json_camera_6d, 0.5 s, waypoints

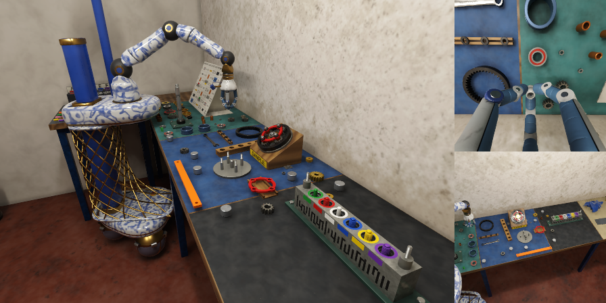R 9 -250 1491, 3 91 41, 15 -41 90, 11, tips 0 -13 147, 12 7 147, -11 7 146. Base. Camera 509, -4 -91 -41
{"arm": {"position": [0.009, -0.250, 1.491], "rotation": [-0.988, -0.035, 0.150, 0.151, -0.414, 0.898], "gripper": 0.011, "thumb": [0.000, -0.013, 0.147], "index": [0.012, 0.007, 0.147], "middle": [-0.011, 0.007, 0.146]}, "base": [0.000, 0.000, 0.000]}

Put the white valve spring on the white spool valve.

{"arm": {"position": [0.009, -0.244, 1.489], "rotation": [-0.988, -0.033, 0.151, 0.151, -0.412, 0.899], "gripper": 0.000, "thumb": [0.000, -0.006, 0.143], "index": [0.005, 0.003, 0.142], "middle": [-0.003, 0.003, 0.143]}, "base": [0.000, 0.000, 0.000]}
